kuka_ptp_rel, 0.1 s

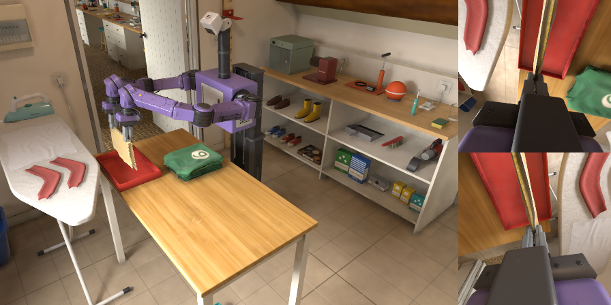R joints 84 29 116 77 -60 -132 1, 614 -160 1015, 18 -1 -98, 98 0 18, 7. L joints 97 8 99 62 -58 -118 2, 614 15 1016, 18 1 -98, -98 0 -18, 8. Torso joints 701. Base. Camera 1084 1422 1763, -52 -69 -50, -80 60 0

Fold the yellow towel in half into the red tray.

R: PTP_REL {A1 -0.18, A2 -1.17, A3 0.63, A4 -1.71, A5 -0.99, A6 -0.06, A7 -0.80}
R: GRIP(5.6)
L: PTP_REL {A1 -0.58, A2 -0.07, A3 0.89, A4 -0.75, A5 -1.55, A6 0.47, A7 -1.12}
L: GRIP(7.2)
